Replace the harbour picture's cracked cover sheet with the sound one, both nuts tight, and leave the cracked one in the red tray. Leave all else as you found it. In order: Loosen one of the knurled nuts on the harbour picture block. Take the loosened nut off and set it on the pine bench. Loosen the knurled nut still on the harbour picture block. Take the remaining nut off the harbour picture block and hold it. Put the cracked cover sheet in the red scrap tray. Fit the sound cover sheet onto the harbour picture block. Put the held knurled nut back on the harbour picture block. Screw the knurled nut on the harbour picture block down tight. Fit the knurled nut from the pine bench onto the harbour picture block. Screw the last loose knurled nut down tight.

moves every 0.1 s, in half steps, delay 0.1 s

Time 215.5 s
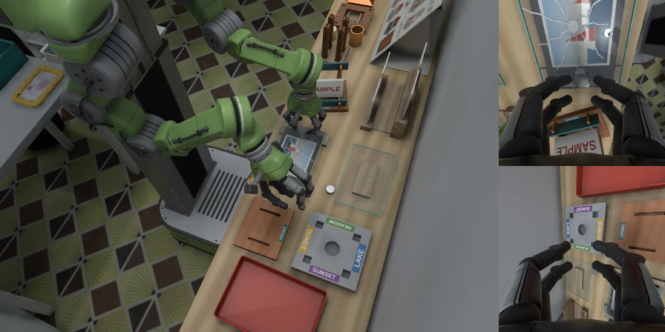C560 R508699341545582464422556529032t519476647i518524646m482524647r482476646e419690384 L521734418503600504423500563032t519524646i518476647m482477646r482523647e465686468

L507500486500622500500
L504498483500622500500
L500498482500622498500
L496498484500622498500
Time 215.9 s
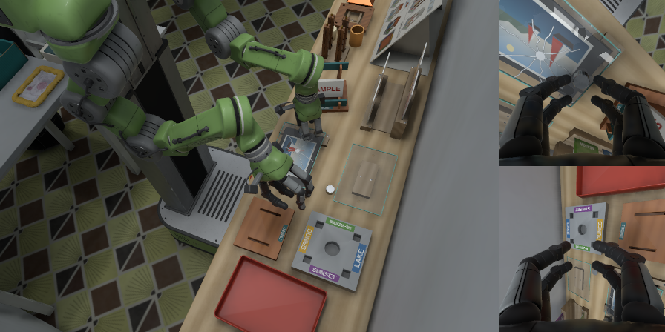C560 R508699341545582464422556529032t519476647i518524646m482524647r482476646e419690384 L522734414505600500501500600032t519524646i518476647m482477646r482523647e466689467

L491500486500622500500
L489498486500622500500
L485500489500622500500
L482500492500624500500
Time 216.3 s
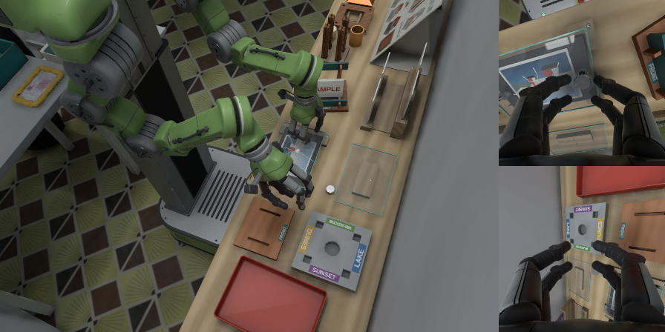C560 R508699341545582464422556529032t519476647i518524646m482524647r482476646e419690384 L521734411503600496578500562032t519524646i518476647m482477646r482523647e467692467

L481500496500624500500
L482498500500622500500
L481498505500622500500
L481498508500622500500
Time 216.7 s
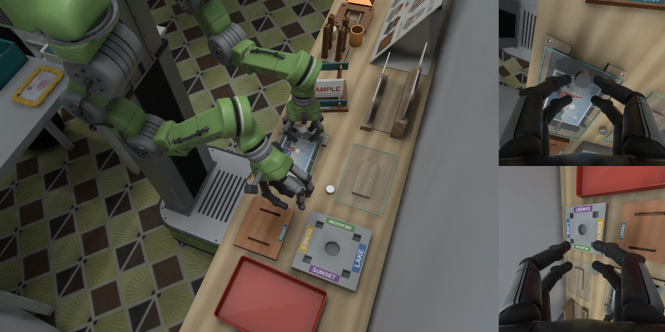C560 R508699341545582464422556529032t519476647i518524646m482524647r482476646e419690384 L517734410499600495597500478032t519524646i518476647m482477646r482523647e466694467

L484500510500622500500t500495500i500505500m500504500r500495500e497498503
Re504504499 L487500513500622500500e495488505
L491500514500600500500i500505500m500504500r500495500e495490505
L496498509500554500500t499500500i500504500m500504500r500496500
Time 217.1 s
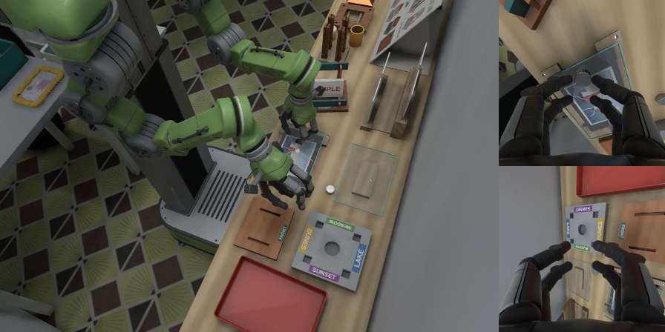C560 R508699341545582464422556529032t519476647i518524646m482524647r482476646e419691384 L514734412495600498545500411024t519520647i518480647m482480646r482520647e466693467

Lt500498499i500504499r500497499
Lt500487495i500517493m500516494r500484493
Lt500477490i500530484m500528485r500471484
L500500498500476500500t500472487i500536479m500532481r500468481
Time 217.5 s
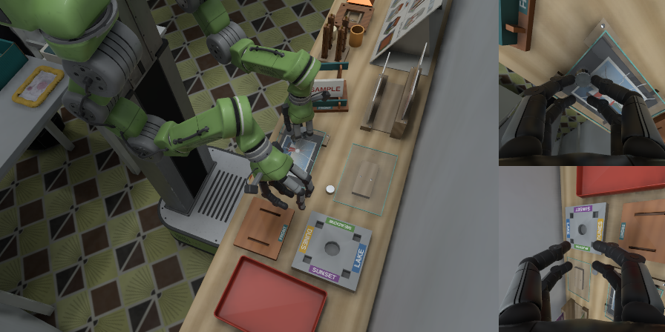C560 R508699341545582464422556529032t519476647i518524646m482524647r482476646e419691384 L514734413495600498532500405020t519519646i518484646m482490643r482509643e466693467

L502498491500430500500t500475488i500534481m500521488r500479488
L507498488500394500500t500476489i500533483m500520490r500481490
L512498489500380500500t500477490i500531484m500518491r500483491
L513498493500378500500t500479491i500529486m500516492r500484492
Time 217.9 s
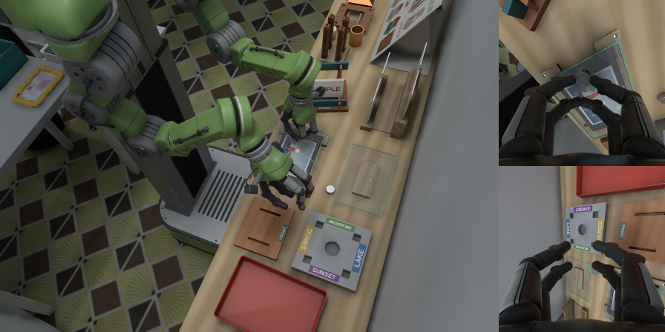C560 R508699341545582464422556529032t519476647i518524646m482524647r482476646e419691384 L515734411496600496576500435018t519518646i518484646m482494642r482504641e466691467

L516498496500378498500t500480492i500527487m500514493r500486493
L516498500500378500500t500482492i500524489m500512494r500488494
L515498505500378500500t500483493i500523490m500511495r500489495
L514498509500378500500t500484494i500521491m500509496r500491496e500492500
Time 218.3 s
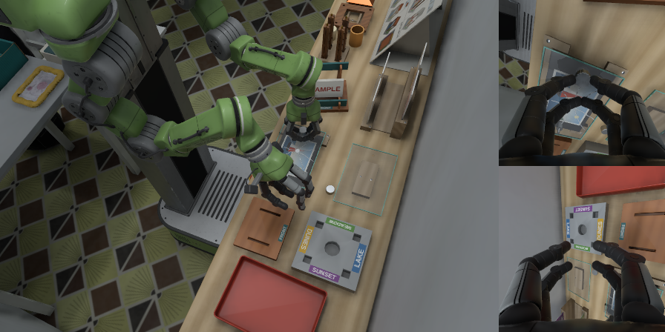C560 R508699341545582464422556529032t519476647i518524646m482524647r482476646e419691384 L519734410500600494598501518018t518518646i518484646m482494642r482505642e466687467

L513498513500378500500t500485494m500508496r500492496
L510498516500378500500i500519492m500507497r500493497
L506500519502378500500t501486495m500506497r500494497
L503500520502378500500t501487495i500518493r500494498
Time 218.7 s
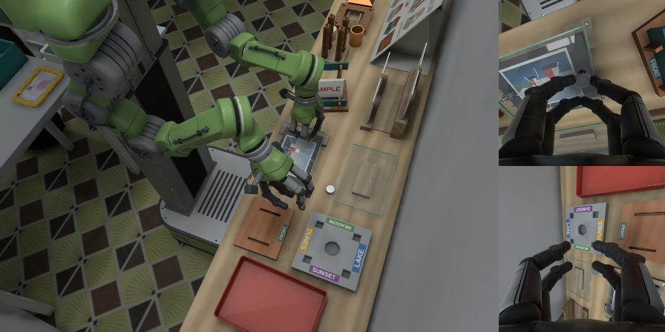C560 R508699341545582464422556529032t519476647i518524646m482524647r482476646e419691384 L522734412504600497548501588019t518518646i518484646m482493642r482505642e466685468

L499500521500376500500m500505498r500495498
L495500522500378500500t500488496i499517494
L490498521500378500500t500489496i499516494m500504498r500496498
L486500518500378502500i499516494e495484505
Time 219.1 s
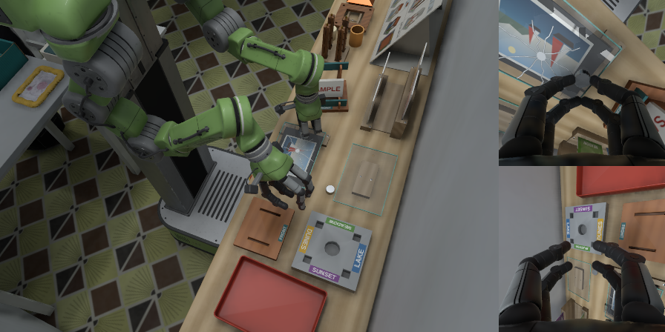C560 R508699341545582464422556529032t519476647i518524646m482524647r482476646e419691384 L522734416505600502462500592019t518518646i518483647m482493643r482505642e464680469

L483500516500378502500t501491497i499515494m500502499r500498499
L480500513500378500500t501492498i499514495m500501500r500499500
L479500507500378500500t501493498i499513495r500499500e495488505
L478500503500380502500t500494498i499512496m500499500r500501500e499500502
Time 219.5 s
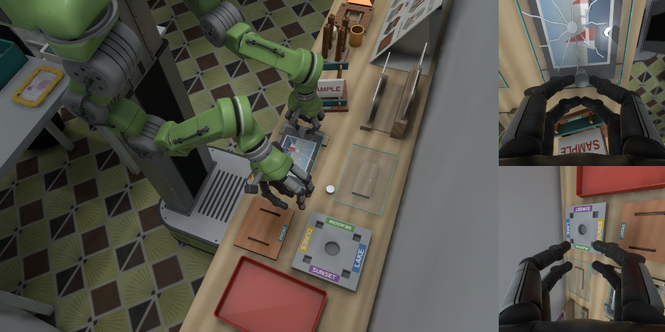C560 R508699341545582464422556529032t519476647i518524646m482524647r482476646e419691384 L519734419502600505404501528019t519517646i518482647m482492643r482506643e463677470

L478500501500380502500t500495498i499510497m500498501r500502501e498502500
L479500497500378500500t500497498i499509497m500496501r500504501e498500500
L482500492500378500500t500497499i499508498e498500500
L486500491500400502500t500498499i499504498m500499500r500501500
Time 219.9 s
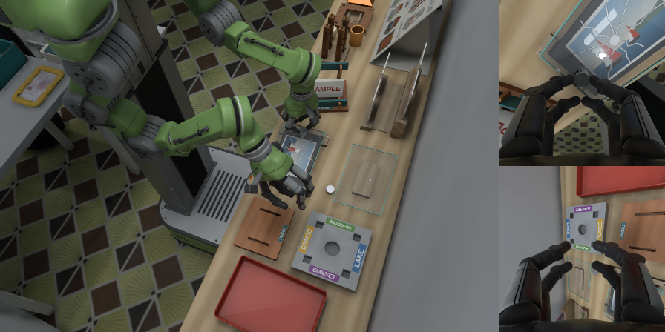C560 R508699341545582464422556529032t519476647i518524646m482524647r482476646e419691384 L516734418497600504417500444020t519518646i518482647m482490644r482509644e463677470

L490498494500442502500t500499500i500501500m500502499r500498499e501498498
L496500499500478500500t500501500i500499500m500502499r500498499
Li500499500m500500499r500500499
Lt500502500i500498500m500498500r500502500
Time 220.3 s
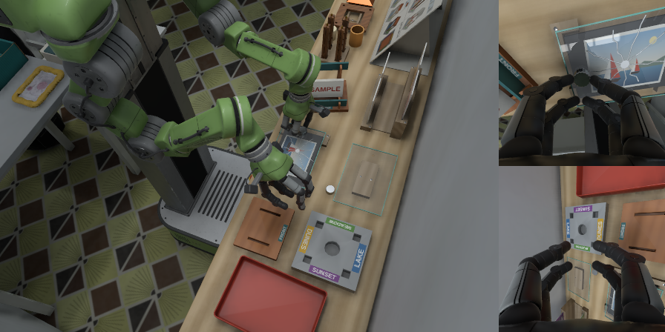C560 R508699341545582464422556529032t519476647i518524646m482524647r482476646e419691384 L514734417496600503444500417023t519519646i518480647m482490643r482508643e463677470

Lt500502500i500497500m500497501r500503501
Lt500505500i500495500m500491502r500510502
L498498500t500503500i500497500m500490502r500512503
L498498500500504500500t500502500m500491502r500511503
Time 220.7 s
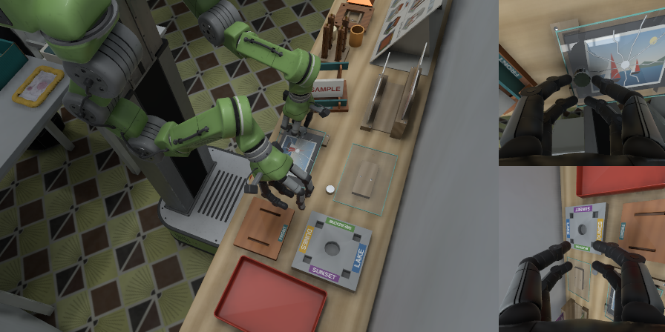C560 R508699341545582464422556529032t519476647i518524646m482524647r482476646e419691384 L514734417496600503444500417031t519523647i518476647m482483645r482516645e463677470

L503498505500540500500m500494502
L509498510500588500500r500504501
L513500511500614500500
L514500509500622500500m500499500
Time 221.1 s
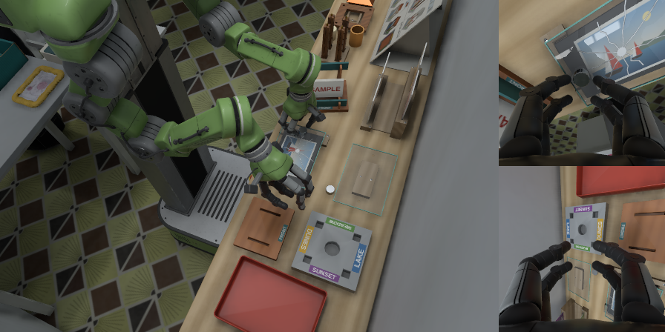C560 R508699341545582464422556529032t519476647i518524646m482524647r482476646e419691384 L516734419497600505410500457032t519524647i518476647m482477647r482523647e463679470

L517498504500622500500m500499500
L516498500500622500500
L516500496500622500500
L515500493500624500500
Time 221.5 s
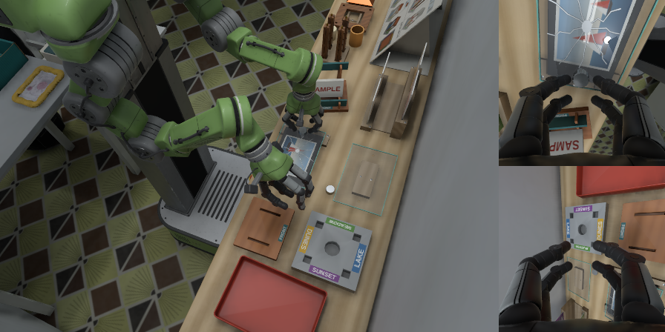C560 R508699341545582464422556529032t519476647i518524646m482524647r482476646e419691384 L520734419502600505410500543032t519524647i518476647m482476647r482524647e464683469

L512498489500624500500
L509498486498622500500
L505500485498622500500
L502500483500622498500
